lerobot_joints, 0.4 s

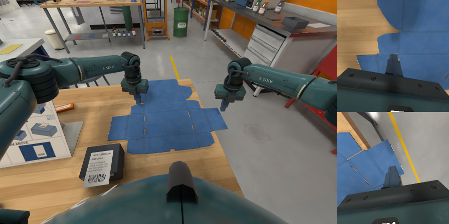R joints 81 31 -93 65 -94 80 -142, 577 -220 72, 0 -1 -100, -5 -100 1, 0. L joints 87 22 -105 55 -83 76 -150, 597 189 72, -1 1 -100, -5 -100 -1, 0. Torso joints 422. Base. Head 4 47. Camera 109 6 530, 68 5 -73, 7 -100 0
{"right_j1.pos": 81.2, "right_j2.pos": 30.7, "right_j3.pos": -93.0, "right_j4.pos": 65.0, "right_j5.pos": -94.3, "right_j6.pos": 80.5, "right_j7.pos": -142.1, "right_grip.pos": 0, "left_j1.pos": 86.7, "left_j2.pos": 22.2, "left_j3.pos": -104.9, "left_j4.pos": 55.5, "left_j5.pos": -83.3, "left_j6.pos": 75.6, "left_j7.pos": -149.9, "left_grip.pos": 0, "t1.pos": 422.0, "forward.pos": 0.0, "left.pos": 0.0, "turn_left.pos": 0.0, "pan.pos": 4.0, "tilt.pos": 46.9}

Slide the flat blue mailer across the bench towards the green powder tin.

{"right_j1.pos": 78.7, "right_j2.pos": 23.1, "right_j3.pos": -92.6, "right_j4.pos": 53.6, "right_j5.pos": -99.1, "right_j6.pos": 68.8, "right_j7.pos": -154.3, "right_grip.pos": 0, "left_j1.pos": 85.0, "left_j2.pos": 28.5, "left_j3.pos": -105.4, "left_j4.pos": 57.9, "left_j5.pos": -83.9, "left_j6.pos": 72.9, "left_j7.pos": -143.8, "left_grip.pos": 0, "t1.pos": 421.9, "forward.pos": 0.0, "left.pos": 0.0, "turn_left.pos": 0.0, "pan.pos": 4.0, "tilt.pos": 46.9}
